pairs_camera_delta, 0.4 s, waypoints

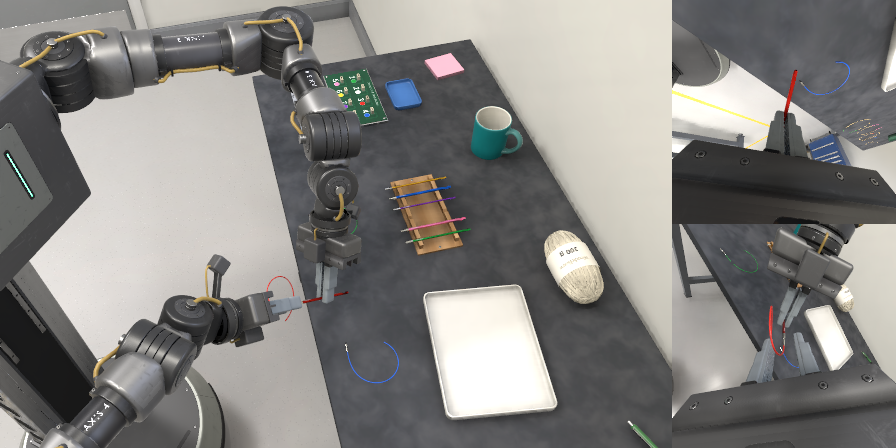R -82 136 1082, 65 -6 76, 71 -31 -64, 28. L -19 124 1153, -6 93 36, 74 29 -61, 3. Camera 1081, -3 -62 -78

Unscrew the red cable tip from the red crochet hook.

R: position x=+0 y=+0 z=+1 rotation rx=+0.1 ry=+0.1 rz=-0.1 grip=-28 | L: position x=+0 y=+0 z=+0 grip=-3
